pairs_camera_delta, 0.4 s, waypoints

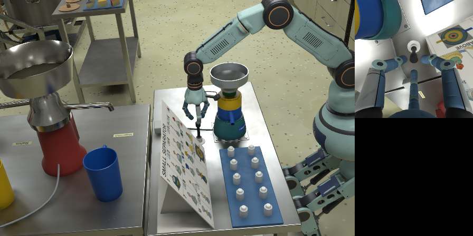R 83 -1 1606, 9 81 58, -79 41 -45, 35, tips 0 -25 147, 22 13 146, -22 13 147. Base. Camera 1063, -9 -81 -58

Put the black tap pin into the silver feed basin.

position x=+3 y=+24 z=+18 grip=+1 index index_x=+0 index_y=+0 index_z=+0 middle middle_x=-1 middle_y=+0 middle_z=-1
